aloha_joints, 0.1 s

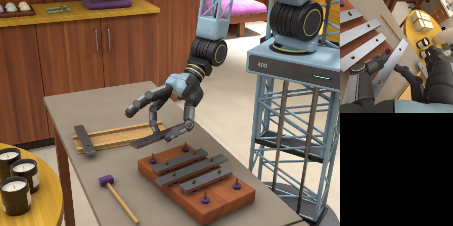R joints 18 30 2 141 -11 -42 57, 665 -136 120, 78 -8 -62, 27 -85 45, 101, tips 0 -34 176, 30 90 178, 0 90 178, -30 2 173. Torso joints 537. Camera 1542 512 682, -74 -52 -43, -57 82 0
[0.307, 0.520, 0.027, 2.453, -0.194, -0.732, 0.986, 0.66, 0.000, -0.034, 0.176, 0.030, 0.090, 0.178, 0.000, 0.090, 0.178, -0.030, 0.002, 0.173, 0.537]

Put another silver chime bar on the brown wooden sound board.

[0.202, 0.542, 0.017, 2.462, 0.008, -0.763, 0.950, 0.57, 0.000, -0.020, 0.172, 0.030, 0.090, 0.178, 0.000, 0.090, 0.178, -0.030, -0.013, 0.164, 0.537]
